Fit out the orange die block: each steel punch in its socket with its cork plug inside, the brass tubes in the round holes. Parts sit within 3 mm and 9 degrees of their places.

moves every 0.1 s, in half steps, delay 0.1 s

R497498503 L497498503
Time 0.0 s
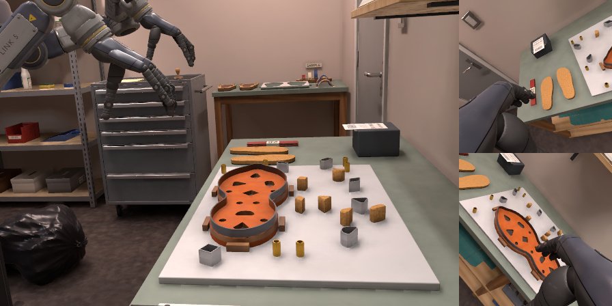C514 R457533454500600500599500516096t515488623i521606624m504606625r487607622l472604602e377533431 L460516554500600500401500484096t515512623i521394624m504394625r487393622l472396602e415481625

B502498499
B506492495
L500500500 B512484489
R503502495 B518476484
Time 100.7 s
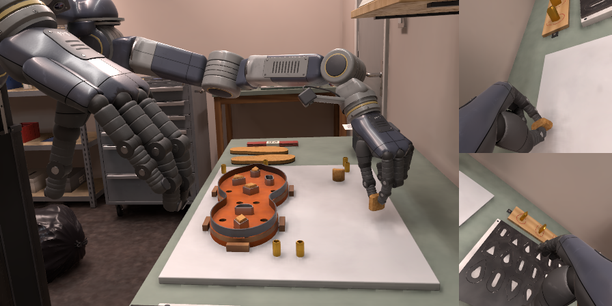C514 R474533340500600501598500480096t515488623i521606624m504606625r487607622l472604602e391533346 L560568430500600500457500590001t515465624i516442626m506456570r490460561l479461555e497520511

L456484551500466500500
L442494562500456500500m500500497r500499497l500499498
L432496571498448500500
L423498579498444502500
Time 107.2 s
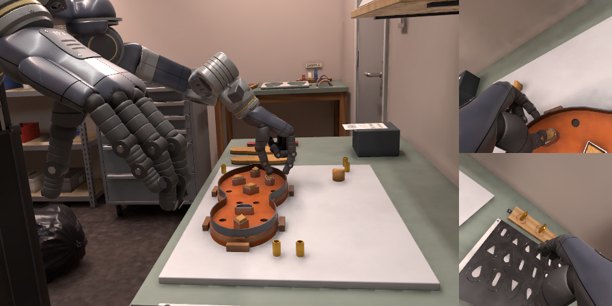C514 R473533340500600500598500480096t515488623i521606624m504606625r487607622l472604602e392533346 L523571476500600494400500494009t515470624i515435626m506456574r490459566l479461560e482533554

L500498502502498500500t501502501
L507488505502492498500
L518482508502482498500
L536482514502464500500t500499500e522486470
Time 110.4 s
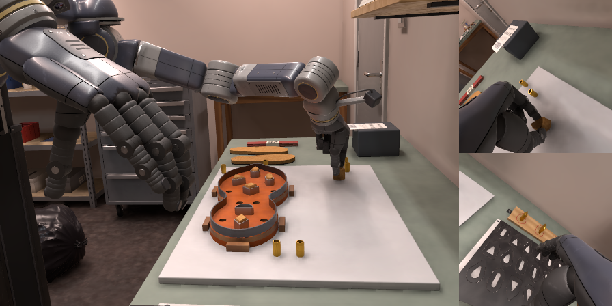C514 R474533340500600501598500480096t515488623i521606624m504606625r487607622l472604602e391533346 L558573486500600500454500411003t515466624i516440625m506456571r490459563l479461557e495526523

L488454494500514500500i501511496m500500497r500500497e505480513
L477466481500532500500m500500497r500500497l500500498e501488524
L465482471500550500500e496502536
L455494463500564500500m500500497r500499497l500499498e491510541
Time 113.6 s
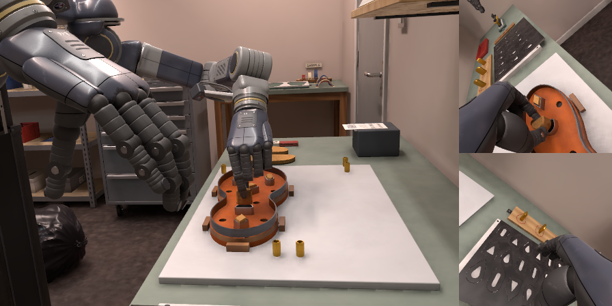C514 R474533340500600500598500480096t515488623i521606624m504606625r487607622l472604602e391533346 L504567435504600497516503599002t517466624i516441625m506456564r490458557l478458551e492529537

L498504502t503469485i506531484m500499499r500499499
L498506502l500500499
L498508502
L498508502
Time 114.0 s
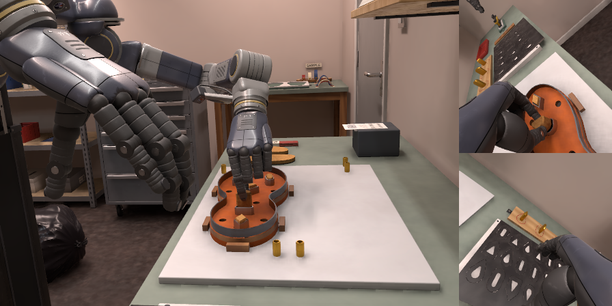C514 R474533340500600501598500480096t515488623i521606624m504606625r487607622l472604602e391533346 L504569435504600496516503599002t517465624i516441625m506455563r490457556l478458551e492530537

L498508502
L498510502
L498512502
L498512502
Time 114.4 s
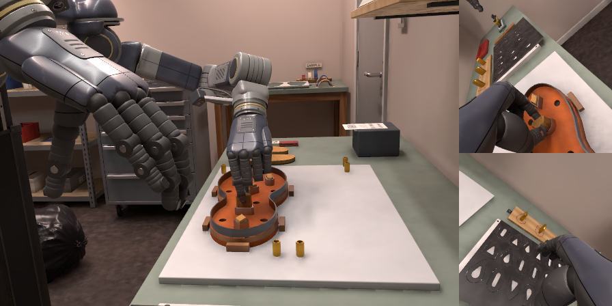C514 R474533340500600500598500480096t515488623i521606624m504606625r487607622l472604602e391533346 L504570435504600496516503599002t517465623i516441625m506455563r490457556l478458551e491531537

L498510502
hold
hold
L498512502
L498516502
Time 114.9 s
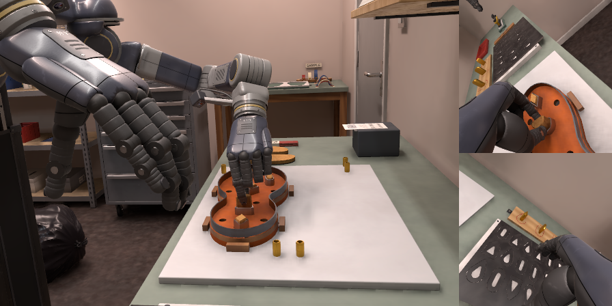C514 R474533340500600500598500480096t515488623i521606624m504606625r487607622l472604602e391533346 L504570435504600496516503599002t517465623i516441625m506455563r490457556l478458551e491531537

L498520502
L498522502
L498520502e498502502
L498516502t502477491i504525489
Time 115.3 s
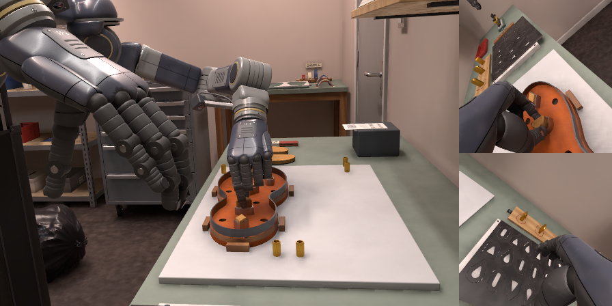C514 R474532340500600500598500480096t515488623i521606624m504606625r487607622l472604602e391533346 L504572435504600496516503599002t517465623i516441625m506455563r490457556l478458551e491532537

L498508502t500492497i501509497
L498500502t500501500i500499500
L498498502t500502500i500498500
L498496502t500503500i500497500
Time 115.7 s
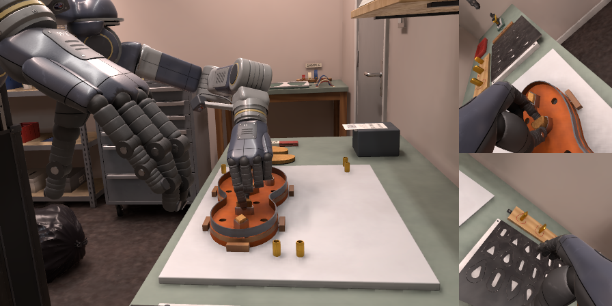C514 R474533340500600501598500480096t515488623i521606624m504606625r487607622l472604602e391533346 L504572435504600497516503599005t517467624i516439625m506455563r490457556l478458551e491531537

L498494502500500502500t500503500i500496500
L498490502t500503500
L498478502503500503500m500501503r500502502l501501502
L498468500504500507500t499502501i499499500m500502507r500503504l500501503
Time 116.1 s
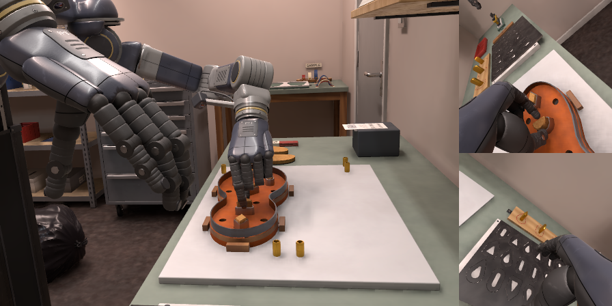C514 R474533340500600500598500480096t515488623i521606624m504606625r487607622l472604602e391533346 L504570435502600498516502599010t517470624i516435625m506455563r490457556l478459551e492530536

L499470494504500507500m500502507r500502507l501502506
L498478490504500507500m500502505l500500504
L496488480504500507500t499501500m500501503r500500503l500500502
L496498474m500500502r500500502l500500502
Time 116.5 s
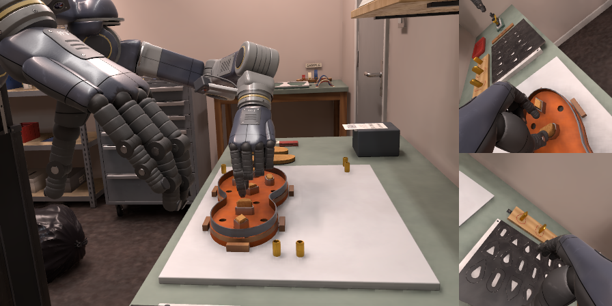C514 R474533340500600500598500480096t515488623i521606624m504606625r487607622l472604602e391533346 L504565433496600501516500599011t516472625i515434625m507458570r490459563l478460556e494527532

L494508483500500502500m500500502r500500502
L497512497m500500502
L498516502m500500502r500500502l501500502e500502500
L498516502m500499502
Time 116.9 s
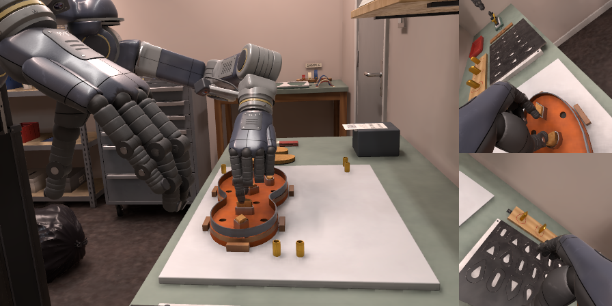C514 R474533340500600500598500480096t515488623i521606624m504606625r487607622l472604602e391533346 L503567430495600501516500599011t515472624i515434625m507458573r490459565l478460558e495527529

L498518502
L498520502l500501501
L498526502
L500530502
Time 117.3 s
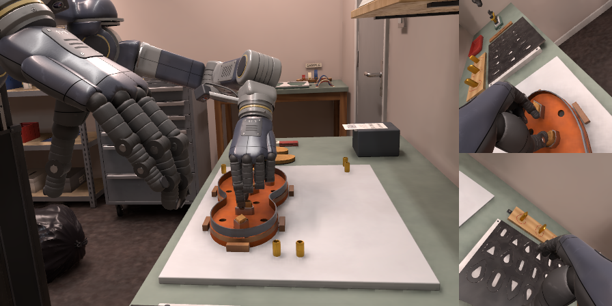C514 R474532340500600500598500480096t515488623i521606624m504606625r487607622l472604602e391533346 L503570430495600501515500599012t515472624i515434625m507457574r490459566l479461560e494528529

L500526502
L498526502
Lt499499501
hold
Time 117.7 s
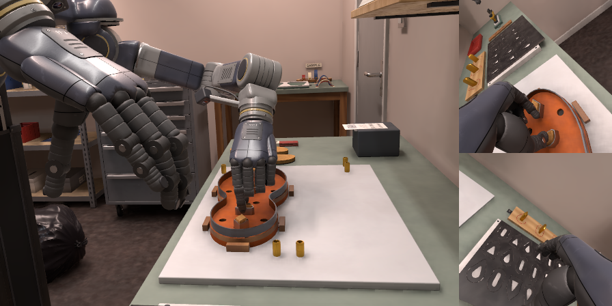C514 R474532340500600500598500480096t515488623i521606624m504606625r487607622l472604602e392533346 L503571430495600501515499599012t516473624i515434625m507457574r490459566l479461560e494529529

hold
L497512505t498499501
L498500502
L503490493
L506482480t498500500
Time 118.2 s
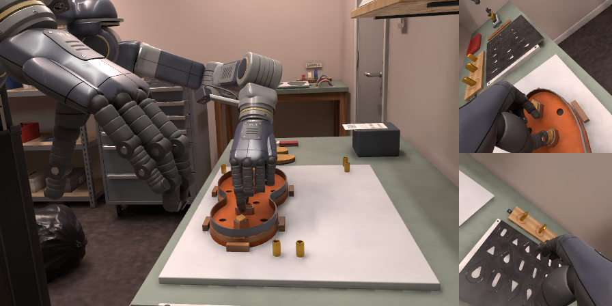C514 R474533340500600501598501480096t515488623i521606624m504606625r487607622l472604602e392533346 L504570430495600502515499599011t515472625i515434625m507457574r490459566l479461560e494528528

L513482458497498497500t500500499
L522488436497496495500t501500499e511478438
L529494420499494494500e509474420
L532500415499494494500e501482414
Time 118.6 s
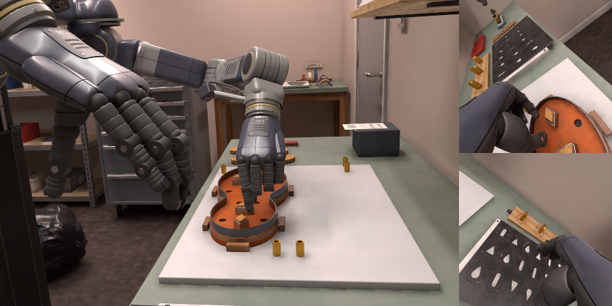C514 R474532340500600500598500480096t515488623i521606624m504606625r487607622l472604602e391533346 L508567418497600501513500599011t515472624i515434625m507457574r490459566l479461560e497524515

L529506426499496496500e495488421
L520510444499496496500
L509516469
L504520491
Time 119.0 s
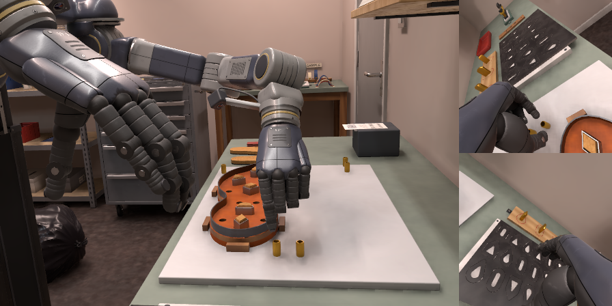C514 R474533340500600501598500480096t515488623i521606624m504606625r487607622l472604602e391533346 L514569403499600501510499599011t515472624i515434625m507457574r490459566l479461560e495522501

L500514502
hold
hold
hold
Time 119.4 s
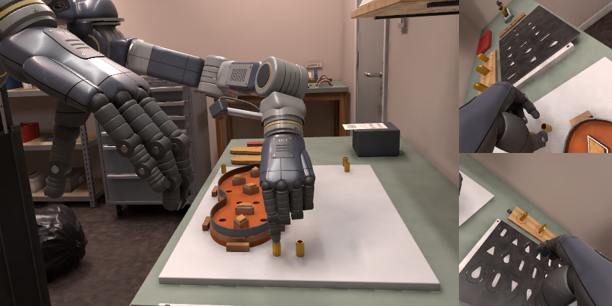C514 R474533340500600500598500480096t515488623i521606624m504606625r487607622l472604602e391533346 L514572402500600500510500599011t515472624i515434625m507457574r490459566l479461560e495524501

L498508502
L498518502
L498520502
L498516502t500496500i500504500
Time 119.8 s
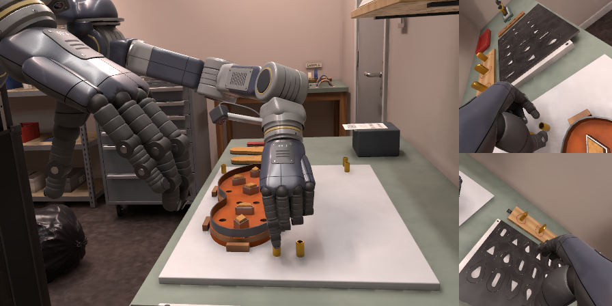C514 R474533340500600500598500480096t515488623i521606624m504606625r487607622l472604602e391533346 L514575402500600500510500599011t515472624i515434625m507457574r490459566l479461560e494525501

L498510502i500505500
L498504502t500496500i500505500
Lt500496500i501505500
Lt500496500i501505500
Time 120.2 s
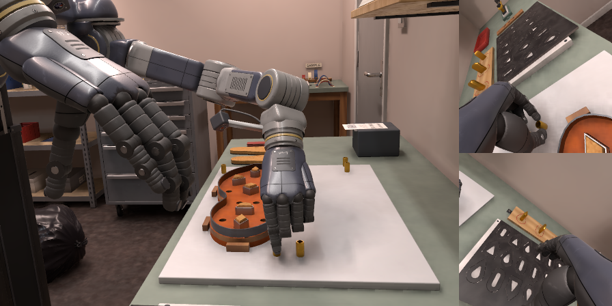C514 R474533340500600501598500480096t515488623i521606624m504606625r487607622l472604602e391533346 L514577402500600500510500599004t515467624i516440626m507457574r490459566l479461560e494526501

Li501505500
Lt500499500i500502500
L498496502t500495499i500506498m500500499r500500499l500500499
L498482502t501491497i501509496m500500497r500500497l501500497
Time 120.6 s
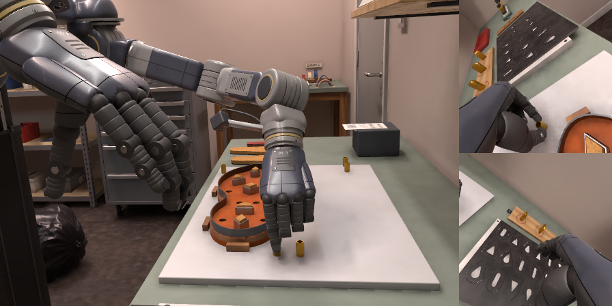C514 R474533340500600500598500480096t515488623i521606624m504606625r487607622l472604602e391533346 L514576402500600500510500599002t515466625i516443626m507457574r490459565l478461559e494526501

L497464505t501490496
L492454510t501488497i502510497m500500497r500500497l501499497e510474508
L484454520504500499500t501489497m500500497r500500497l501499497
L464468543510500500500m500500497
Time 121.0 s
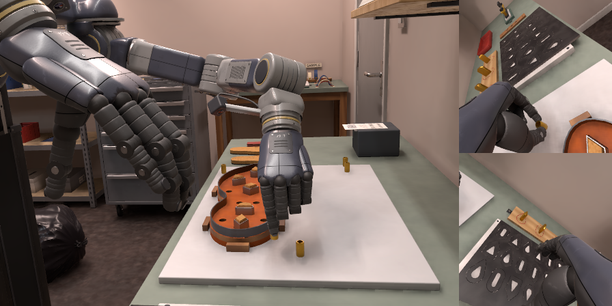C514 R474533340500600501598500480096t515488623i521606624m504606625r487607622l472604602e391533346 L513568404500600502510498599000t515465624i516442626m507457570r490459562l479460556e496521503

L445484564514500499500i501511496m500500497r500500497l500500498
L435494578518500498500m500500497r499500497l500500498
L432500583520500498500e507482552
L440508571516500500500m500500497r500499497l500499498
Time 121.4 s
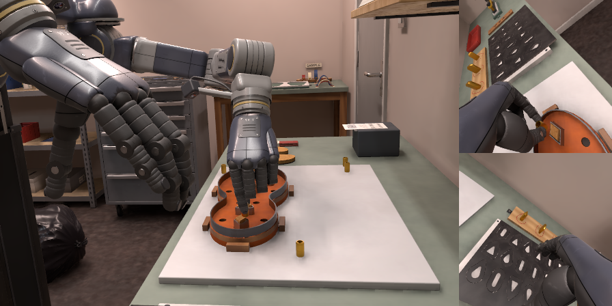C514 R474533340500600501598500480096t515488623i521606624m504606625r487607622l472604602e391533346 L500566420502599514510486599000t515465624i516443626m507457567r490460559l479460553e498518515

L455516553513500501500
L476524530508500500500
L492526510m500499498r499499499l500499499
L497516503
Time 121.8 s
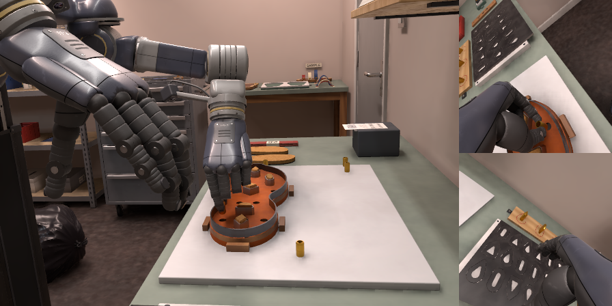C514 R474533340500600501598500480096t515488623i521606624m504606625r487607622l472604602e391533346 L494571428502598520510480597000t515465624i516443626m507456564r490459557l479459552e498520520

L498504502
hold
hold
L498500502496500501500
L500502502493500504500m500499499r500499499
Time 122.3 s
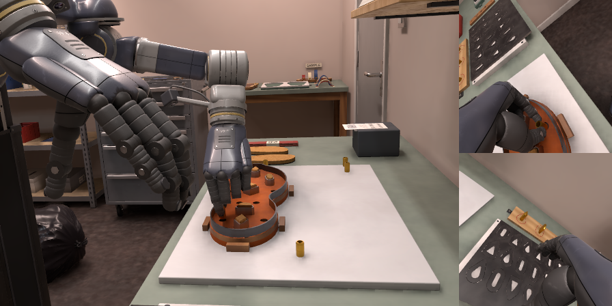C514 R474533340500600501598500480096t515488623i521606624m504606625r487607622l472604602e391533346 L494572427501598519510481598001t515465624i516443626m507455563r490458556l478458551e497521520

L500504502
L498504502
L498504500
L498502498498500500500
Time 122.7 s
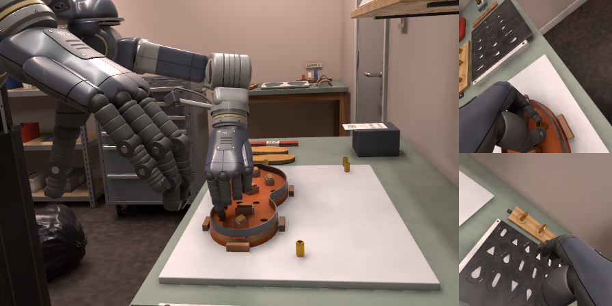C514 R474533340500600500598500480096t515488623i521606624m504606625r487607622l472604602e391533346 L494573427500599517510483598001t515465624i516443626m507454563r490457556l478458551e497522521

L498502502490500500500
L500502508480500502500e490522539
L499502513474500504500
L499504513474500502500
